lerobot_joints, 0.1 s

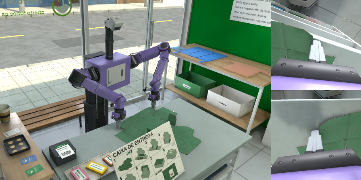R joints 127 46 33 132 -72 -64 91, 361 -202 19, 0 -3 -100, 0 100 -3, 0. L joints 130 43 30 132 -71 -60 89, 363 201 19, 0 3 -100, 0 100 3, 0. Torso joints 764. Base. Camera 1353 -1212 1001, -58 69 -44, 75 66 5
{"right_j1.pos": 127.1, "right_j2.pos": 46.1, "right_j3.pos": 33.1, "right_j4.pos": 132.3, "right_j5.pos": -71.8, "right_j6.pos": -64.1, "right_j7.pos": 90.8, "right_grip.pos": 0, "left_j1.pos": 129.7, "left_j2.pos": 42.5, "left_j3.pos": 30.3, "left_j4.pos": 131.9, "left_j5.pos": -70.6, "left_j6.pos": -60.0, "left_j7.pos": 89.2, "left_grip.pos": 0, "t1.pos": 763.7, "forward.pos": 0.0, "left.pos": 0.0, "turn_left.pos": 0.0}

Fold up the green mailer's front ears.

{"right_j1.pos": 125.9, "right_j2.pos": 47.4, "right_j3.pos": 32.9, "right_j4.pos": 132.2, "right_j5.pos": -73.6, "right_j6.pos": -62.5, "right_j7.pos": 89.9, "right_grip.pos": 0, "left_j1.pos": 128.7, "left_j2.pos": 43.8, "left_j3.pos": 29.9, "left_j4.pos": 131.9, "left_j5.pos": -72.5, "left_j6.pos": -58.1, "left_j7.pos": 88.3, "left_grip.pos": 0, "t1.pos": 763.7, "forward.pos": 0.0, "left.pos": 0.0, "turn_left.pos": 0.0}
